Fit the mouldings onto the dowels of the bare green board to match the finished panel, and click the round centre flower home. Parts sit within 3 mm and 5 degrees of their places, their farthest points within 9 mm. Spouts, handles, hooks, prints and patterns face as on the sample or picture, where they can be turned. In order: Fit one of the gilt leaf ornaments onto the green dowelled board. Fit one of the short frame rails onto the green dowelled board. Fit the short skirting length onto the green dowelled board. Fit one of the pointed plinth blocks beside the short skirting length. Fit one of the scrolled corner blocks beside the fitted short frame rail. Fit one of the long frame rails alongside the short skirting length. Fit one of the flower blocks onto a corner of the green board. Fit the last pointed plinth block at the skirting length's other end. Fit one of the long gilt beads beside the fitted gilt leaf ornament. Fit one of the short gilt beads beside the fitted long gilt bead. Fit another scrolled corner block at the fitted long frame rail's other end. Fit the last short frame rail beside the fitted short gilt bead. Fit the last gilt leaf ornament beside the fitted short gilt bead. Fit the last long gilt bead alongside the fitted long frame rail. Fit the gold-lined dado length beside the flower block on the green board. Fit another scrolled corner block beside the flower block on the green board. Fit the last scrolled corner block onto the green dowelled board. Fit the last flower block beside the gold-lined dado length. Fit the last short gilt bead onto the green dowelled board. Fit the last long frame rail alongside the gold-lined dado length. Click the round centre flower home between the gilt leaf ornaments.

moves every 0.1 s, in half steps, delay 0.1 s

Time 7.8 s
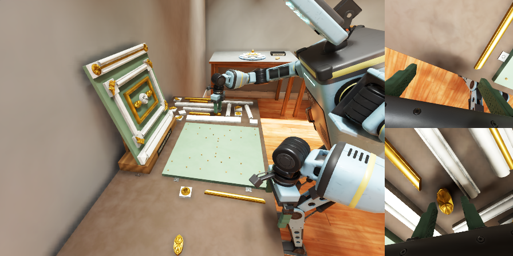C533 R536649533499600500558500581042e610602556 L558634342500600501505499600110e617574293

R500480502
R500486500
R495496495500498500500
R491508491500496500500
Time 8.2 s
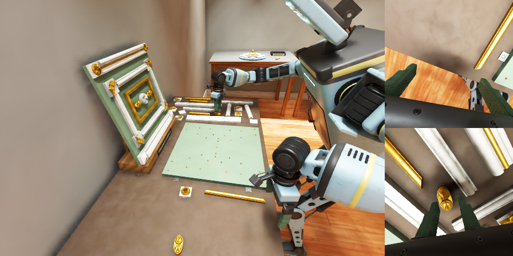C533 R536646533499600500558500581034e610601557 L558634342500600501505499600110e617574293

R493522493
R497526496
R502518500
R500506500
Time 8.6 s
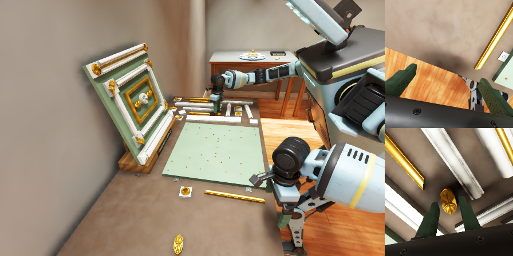C533 R535650531499600500557500582034e609602555 L558634342500600501505499600110e617574293

hold
hold
hold
R498500500500496500500
R498500500500492500500
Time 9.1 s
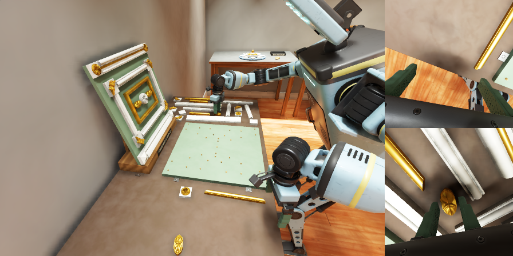C533 R535650531499600500557500582034e609602555 L558634342500600501505499600110e617574293

R498504500500492500500
R500508500
R500510500
R500512500
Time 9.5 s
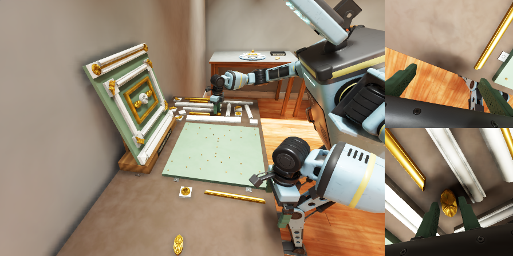C533 R534651531499600500553500585034e609602555 L558634342500600501505499600110e617574293

R500512500
R500512500
R500510500
R500510500
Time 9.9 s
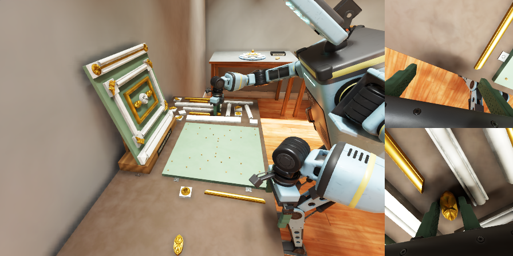C533 R534654531499600500553500585034e609603554 L558634342500600501505499600110e617574293

R500510500
R500510500
hold
R500508500
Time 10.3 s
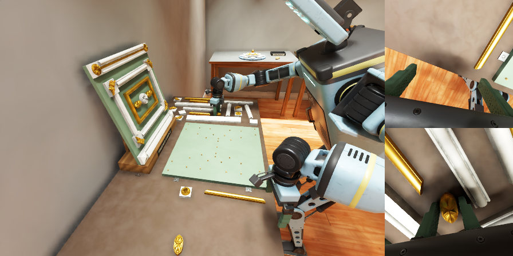C533 R534655531499600501553500585034e609604554 L558634342500600501505499600110e617574293

hold
hold
R500508500500500500482
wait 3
R500498502
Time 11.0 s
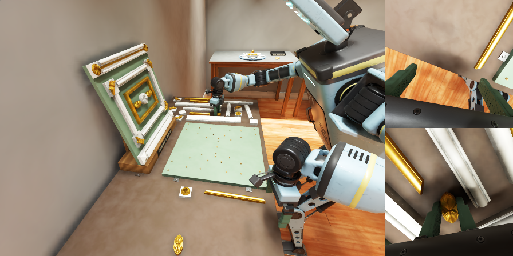C533 R534655531499600501553500585027e609604554 L558634342500600501505499600110e617574293

R500480502
R498460502
R500448500
R499448492500494500500
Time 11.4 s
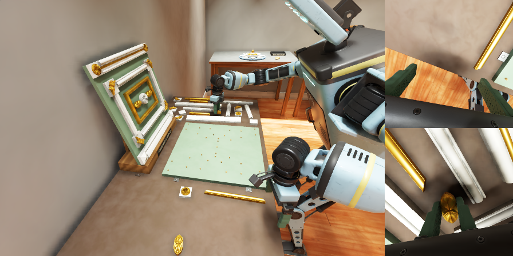C533 R534649532499600501553500585027e609603555 L558634342500600501505499600110e617574293

R497452478500486500500e486476502
R496462458500472500500
R494472440500458500500
R492480422500446500500
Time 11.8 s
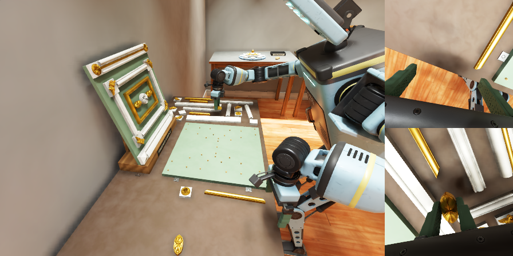C533 R534640525498600501539500592027e606598555 L558634342500600501505499600110e617574293

R492484408500436500500
R491488400500430500500
R490494398500428500500
R490498398500430500500
